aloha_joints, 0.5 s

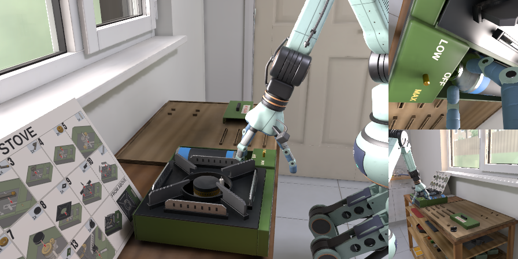R joints -51 24 107 -45 36 86, 365 368 73, 35 0 -94, 94 -1 35, 96, tips 0 -112 126, 24 14 146, -24 14 146. Torso joints 167. Base. Camera 292 1243 497, 22 -90 -37, -97 -22 -3
[-0.893, 0.423, 1.875, -0.777, 0.623, 1.502, 0.68, 0.000, -0.112, 0.126, 0.024, 0.014, 0.146, -0.024, 0.014, 0.146, 0.167, 0.000, 0.000, 0.000]

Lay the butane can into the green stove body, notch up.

[-0.886, 0.450, 1.880, -0.806, 0.598, 1.533, 0.68, 0.000, -0.112, 0.126, 0.024, 0.014, 0.147, -0.025, 0.015, 0.147, 0.167, 0.000, 0.000, 0.000]
